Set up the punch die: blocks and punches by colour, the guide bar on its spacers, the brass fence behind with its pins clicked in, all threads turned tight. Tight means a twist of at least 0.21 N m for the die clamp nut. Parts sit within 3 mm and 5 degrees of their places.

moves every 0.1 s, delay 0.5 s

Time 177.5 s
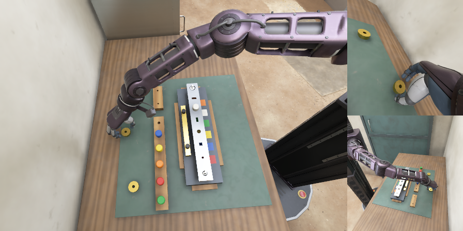C562 R451641310500600500416500446040t513513605i520566605m505565605r492534556l482533550e529574344

Rt500505500i500495500m500495500
Rt500504500i500494500m500495500
Rt500504500i500494500m500495500
Rt500504500i500494500m500495500
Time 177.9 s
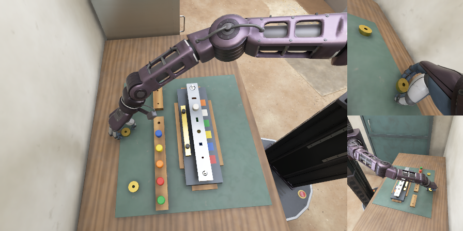C562 R451643310500600500416500446040t513513605i520565605m505565605r492534556l482533550e529576343

Rt500501500i500498500m500499500
Rt500506499i499497499m500498499r500500499
Rt501511497i499495498m500497498r500500497l500500498
Rt501514497i499494498m500495498l501500498
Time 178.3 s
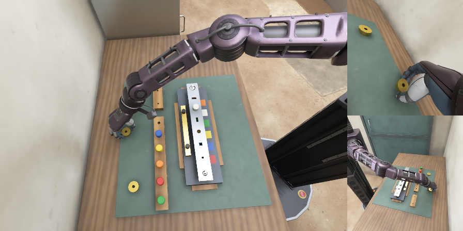C562 R451643310500600500416500446028t513518605i520558606m505559605r492534556l482533550e529576343

R501498499
R501496499i499492498m500494498r500500498l501501498
R502492499r500500498
R502485500501497500500r500500498l500500498e499490503
R503478501501494500500e500487506
R507467503500491500500r500500498l500500498e502483515
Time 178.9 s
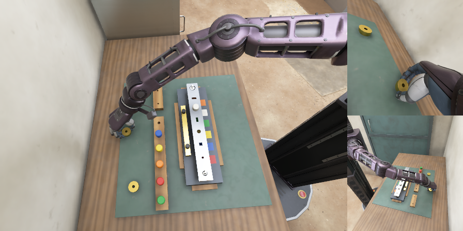C562 R451643311500600500416500446024t513520604i520557605m505557605r492534554l482533549e529576343

R513462507500488500500e506481524
R522461514500485500500
R532466520500482500500t502513497r500501498l500501498
R537473524500481500500
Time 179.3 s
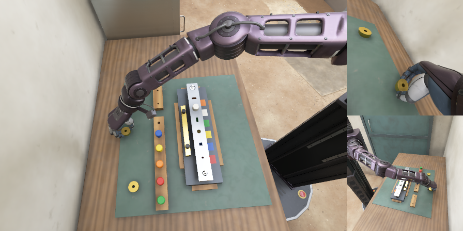C562 R451641310500600500417500444024t512520605i521557605m505556605r492534552l482533547e529574344

R540480526500481500500
R541485526500481499500
R540489525499480499500r500501499l500501499
R540492526500480499500
